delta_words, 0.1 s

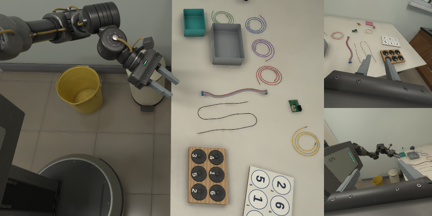R -93 437 -94, -16 7 99, 99 8 15, 110. L 30 636 358, 80 46 -39, -42 -4 -91, 40. Camera 844, 0 91 42, 100 0 0

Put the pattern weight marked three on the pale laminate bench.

R near 1 tipaway 0 L right 22 down 13 near 45 tipaway 3 ccw 2 tipleft 7
